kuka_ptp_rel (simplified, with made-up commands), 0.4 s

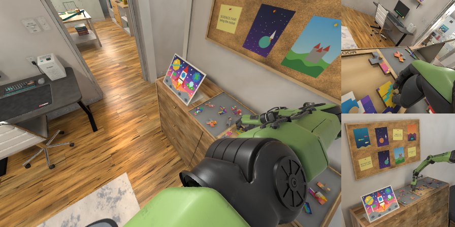R joints -57 71 46 55 53, 135 -652 37, 3 -3 -100, 93 36 2, 10, tips 14 34 124, 24 60 125, 6 58 125, -10 40 63. Torso joints 916. Base. Head -40 52. Camera 108 -49 714, 47 -39 -79, -64 -77 0

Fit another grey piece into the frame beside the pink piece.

PTP_REL {A1 -0.41, A2 1.98, A3 -3.49, A4 7.02, A5 5.07}
GRIP(16.2)
SET_thumb({thumb_x 0.0, thumb_y -3.3, thumb_z -0.2})
SET_index({index_x 0.0, index_y 3.1, index_z 0.0})
SET_middle({middle_x 0.0, middle_y 5.3, middle_z 0.0})
SET_ring({ring_x 0.0, ring_y 0.0, ring_z 1.9})
